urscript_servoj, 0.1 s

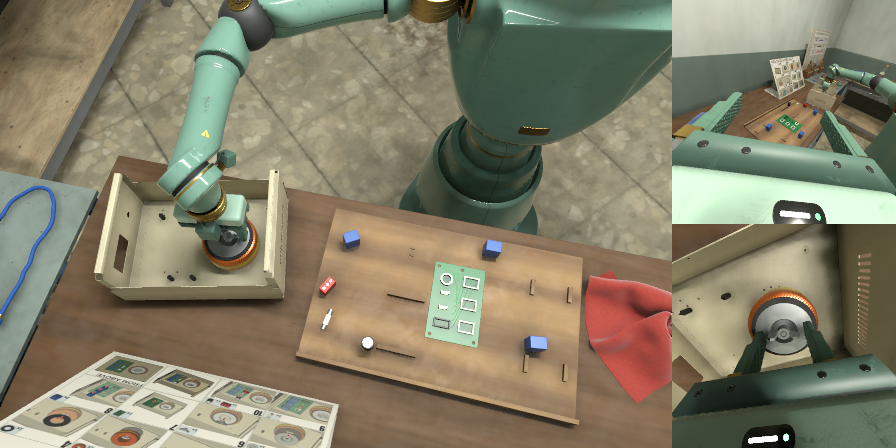R joints 76 80 -70 79 -126 105 145, 440 -583 73, 0 0 -100, 0 100 0, 53. L joints 45 40 23 129 -107 101 -38, 404 242 404, 49 -86 -13, -87 -48 -6, 110. Torso joints 302. Camera 755 -315 892, -39 -8 -92, -9 99 -4
servoj([1.3318, 1.3959, -1.2285, 1.3741, -2.2064, 1.8332, 2.5297]) # right
rq_move(133) # right
servoj([0.7900, 0.7051, 0.4053, 2.2535, -1.8640, 1.7636, -0.6675]) # left
rq_move(0) # left
set_torso([0.302])

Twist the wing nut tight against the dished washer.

servoj([1.3468, 1.3966, -1.2455, 1.3704, -2.2016, 1.8310, 2.0913]) # right
